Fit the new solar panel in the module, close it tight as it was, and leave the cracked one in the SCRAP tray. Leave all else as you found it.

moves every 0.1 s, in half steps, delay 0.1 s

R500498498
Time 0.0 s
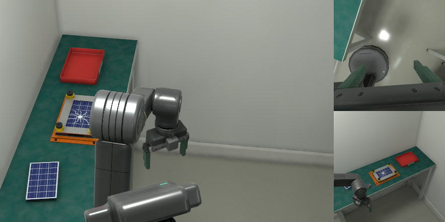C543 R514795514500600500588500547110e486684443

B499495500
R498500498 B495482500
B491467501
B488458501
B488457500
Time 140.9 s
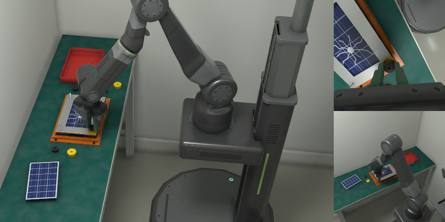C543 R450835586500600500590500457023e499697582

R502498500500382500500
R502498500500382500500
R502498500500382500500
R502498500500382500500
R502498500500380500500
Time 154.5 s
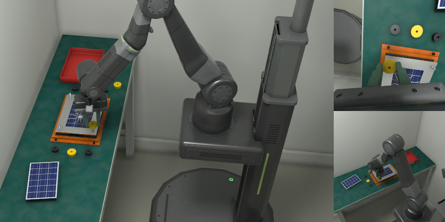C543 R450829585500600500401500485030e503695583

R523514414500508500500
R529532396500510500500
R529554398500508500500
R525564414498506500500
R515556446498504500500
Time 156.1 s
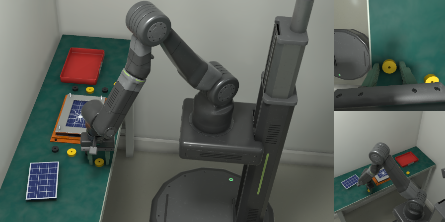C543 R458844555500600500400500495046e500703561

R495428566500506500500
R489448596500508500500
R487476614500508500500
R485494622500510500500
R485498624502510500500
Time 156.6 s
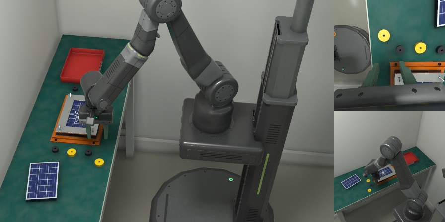C543 R456830574500600499400500501046e506693577

R485500624502508500500
R487506616502506500500
R491524590
R493540560
R496542530
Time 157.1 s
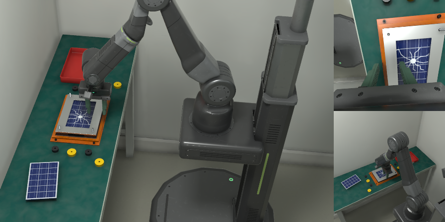C543 R452832605500600499400500507046e500695593

R500534510
R502520500
R502508498500502500460
R500500500500502502460
R500500500500500502460
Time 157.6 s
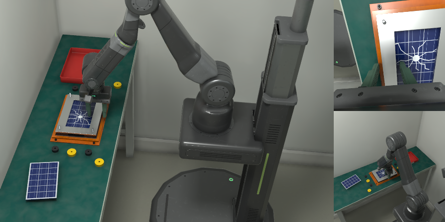C543 R451840609500600500400500508046e493700595

hold
R502498500500500500464
R502498500
hold
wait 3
R502476500
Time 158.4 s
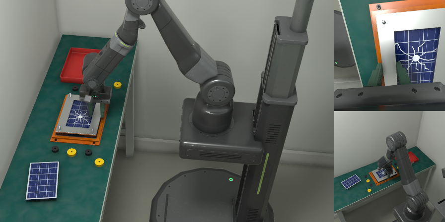C543 R451840609500600500400500508030e493700595

R502454500
R502448500
R502458496
R504474478
R508490456
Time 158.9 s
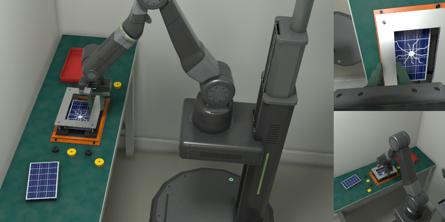C543 R451830608500600500400500508030e501694595

R513498422500500500500
R517498394
R519498380
R519498378
R519498378
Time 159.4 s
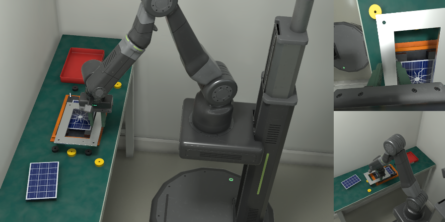C543 R455830583500600501400500508030e505693583

R521496378
R521496378
R519498378
R519498380
R521498380
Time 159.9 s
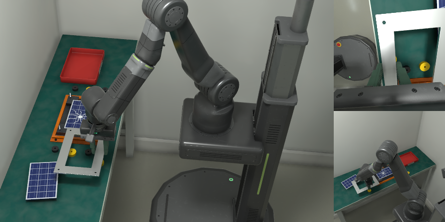C543 R461829549500600501400500508030e510694566

R519498380
R517500386
R513512412
R509528442
R506550472
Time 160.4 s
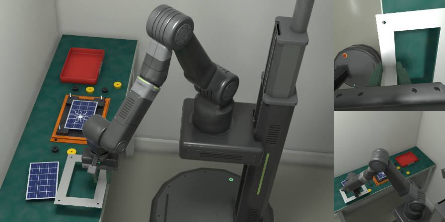C543 R465832520500600501400500508030e514699551

R502564492
R500556502
R500536502
R500516502
R500506502500500502517
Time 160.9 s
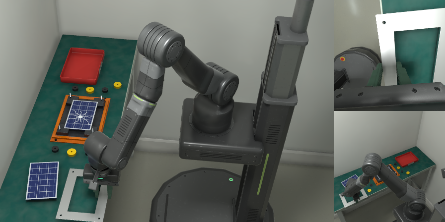C543 R465845518501600500400501508030e509708542

hold
hold
hold
hold
hold
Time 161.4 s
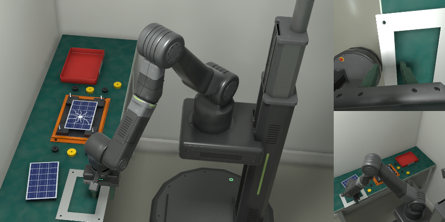C543 R465846518500600500400500508047e508708542

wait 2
R502476502500500500540
R500452508500500500540
R492432530498500500540
R485426558498500500522
R479446586
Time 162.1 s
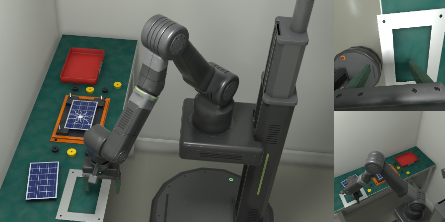C543 R464837521500600500400500508087e511703548

R473476602
R469494610
R467498612502500500500
R469498612
R469498612
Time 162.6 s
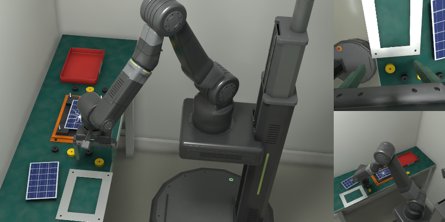C543 R457830548500600499400500508110e509696564

R471500612
R471500612
R469498610
R467498610
R469500610
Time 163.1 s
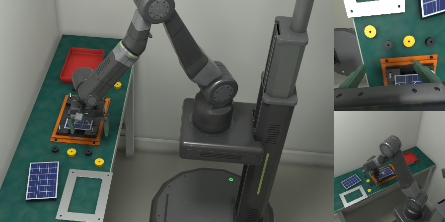C543 R448830578500600499400500508110e502696579

R469500612
R471502610
R473508602
R479528578
R487546552
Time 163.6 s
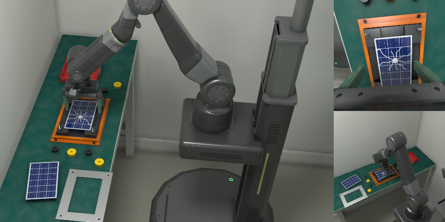C543 R439831608500600499400500508110e494699595

R494544524
R498532506
R502518500
R502508498500500500483
hold
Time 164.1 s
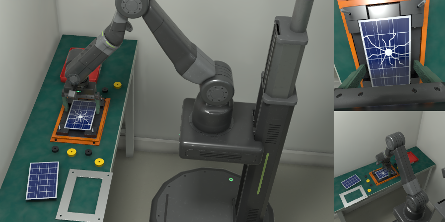C543 R437841615500600500400500508110e486705599

hold
R502498500
hold
hold
hold
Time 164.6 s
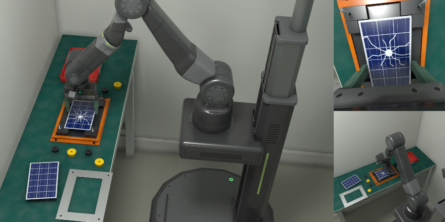C543 R437841615500600500400500508098e486705599

hold
R502476500
R502454500
R502446502
R500450508
R498468534
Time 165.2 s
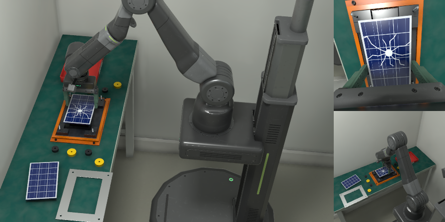C543 R437832615500600500400500508098e491701599

R497488564
R493500594
R491500612
R491498620
R489498622502500502500
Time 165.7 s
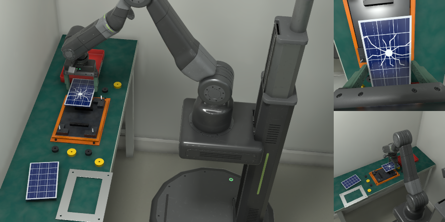C543 R435830638500600499400501508098e491702609

R491498620
R491498620
R491498620
R491498620
R491504618
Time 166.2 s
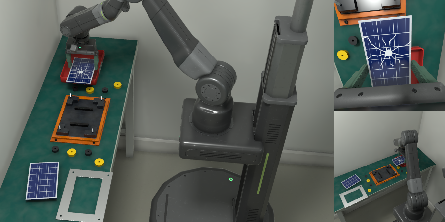C543 R432830672500600499400500508098e488709627

R491512612
R493520586
R497522556
R498514526
hold
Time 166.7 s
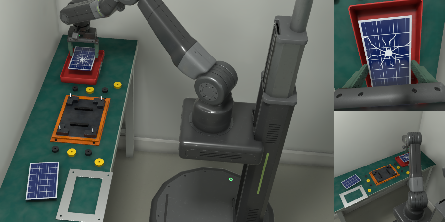C543 R429835696500600500400500508098e484721643

hold
hold
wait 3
R500496496
hold
R502496496
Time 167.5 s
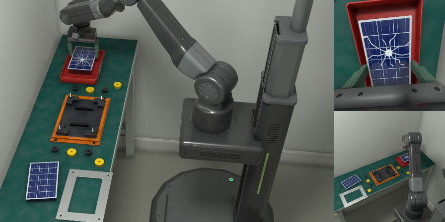C543 R429835696500600500400500508098e484722643

hold
R502498498
R502502498
R502510498
R500522500
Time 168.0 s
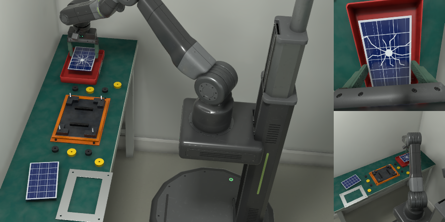C543 R429835695500600500400500508098e484722643

R500536500
R500538500
R502528500
R502514498
R502506498
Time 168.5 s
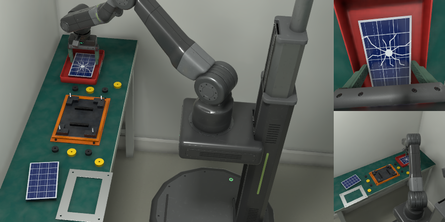C543 R429844696500600500400500508098e481727645

R502502498500500500510
R502500498500500500509
hold
hold
hold
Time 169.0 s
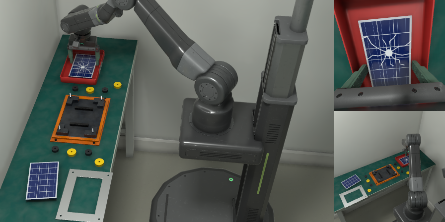C543 R429845696500600500400500508108e481728645

hold
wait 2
R500476500
R500450498502500500503
R502432494
R502428482
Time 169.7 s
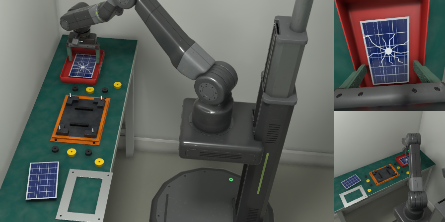C543 R429840696500600500400500508107e482725644

R496450454
R491478420
R491494396500498500500
R491496384
R489498380498498500500
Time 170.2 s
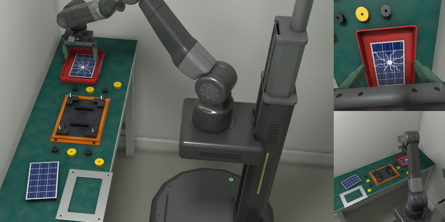C543 R427830680500600501400500507110e485715633

R489498380498496500500
R491498382500496500500
R491498380500496500500
R489500380500496500500
R489498382498496500500
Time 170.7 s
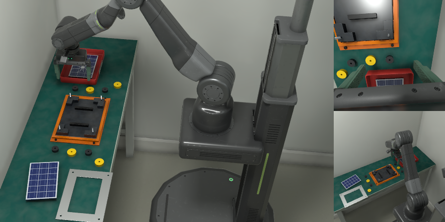C543 R424830647500600501400500504110e485708615

R491498382498494500500
R489498382500494500500
R489500382500494500500
R489498382498494500500
R489498382498494500500
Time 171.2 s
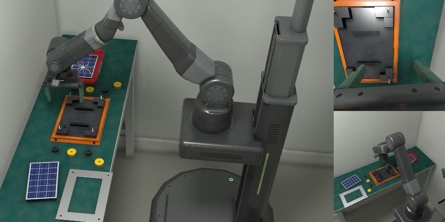C543 R421830615500600501400500499110e485706598

R489498382500494500500
R491500382500494500500
R491500382498494500500
R489498384
R489498384498496500500
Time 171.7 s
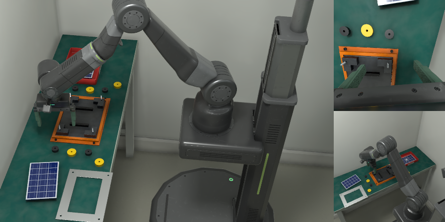C543 R418830582500600501400500493110e486708581

R489498382
R491500382500498500500
R489506384500498502500
R491516392
R493524416498498500500
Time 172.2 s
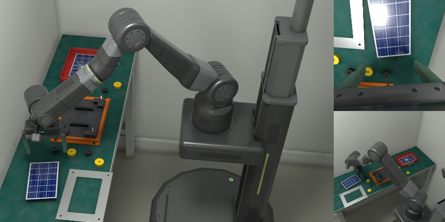C543 R415830549500600501400500491110e486714564

R495526446
R498516476
hold
R502498502
hold
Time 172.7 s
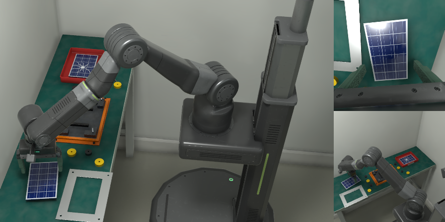C543 R413835536500600501400500490110e484720556

hold
hold
R502498504
R502498506
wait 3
R502512500
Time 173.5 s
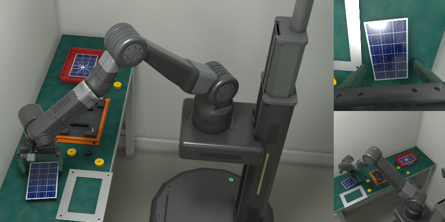C543 R413836536500600500400500490110e484720557

R502524500
R502530500
R502526500
R502518500
hold
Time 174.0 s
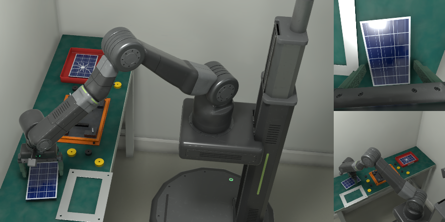C543 R413842536500600500400500490110e482723555

R500500500
R502498502500500502483
R502498502
hold
hold
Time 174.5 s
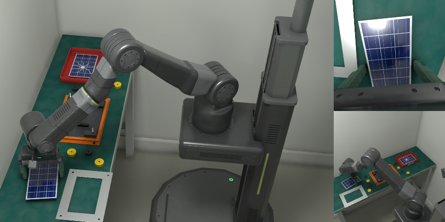C543 R413843536500600500400500490110e481723555

hold
hold
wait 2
R502476502
R504452508
R510436532498502500500
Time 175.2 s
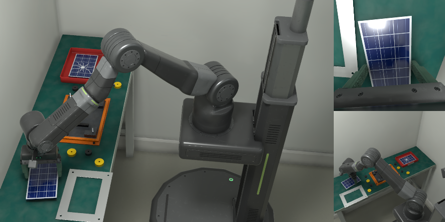C543 R413841536500600501400500490098e482722555

R521438562498504498500
R529458590500506498500
R533484608500506500500
R535496616500508500500
R537498616500508500500
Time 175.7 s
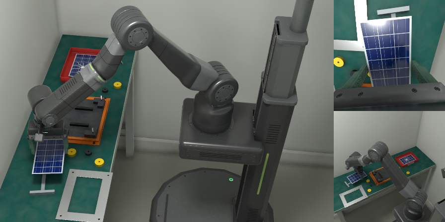C543 R419830554500600500400500494098e488710567

R537498614502508500500
R535498616502508500500
R535498616500506500500
R537498616500506500500
R537496614500508500500
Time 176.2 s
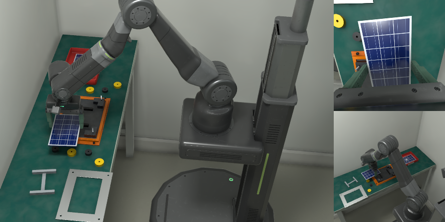C543 R428830586500600500400500501098e491703583

R535498612500508500500
R529498596502506500500
R523502572502504500500
R514518538
R506534514
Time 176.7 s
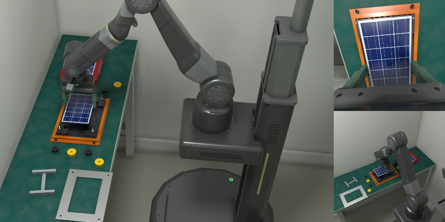C543 R436830613500600500400500507098e493700597

R502538502
R500530500500502500500
R502516498
hold
hold
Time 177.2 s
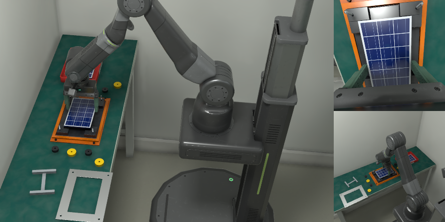C543 R437838615500600500400500508098e488704598

hold
hold
hold
R500498498
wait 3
R502500500
R502502500
